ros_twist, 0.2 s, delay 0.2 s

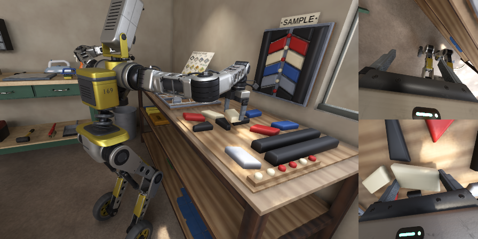R 305 -525 87, 1 0 -100, -49 -87 -1, 99. L 302 296 158, 0 0 -100, 0 -100 0, 110. Base. Camera -452 -774 364, 73 56 -39, 61 -79 3

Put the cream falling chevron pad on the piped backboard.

right_twist: {linear: {x: 0.128, y: 0.191, z: -0.001}, angular: {x: 0.04, y: 0.01, z: 0.00}}
right_gripper: {position: 0.089}
left_twist: {linear: {x: 0.000, y: 0.000, z: 0.000}, angular: {x: 0.00, y: 0.00, z: 0.00}}
left_gripper: {position: 0.110}
cmd_vel: {linear: {x: 0.000, y: 0.000}, angular: {z: 0.00}}
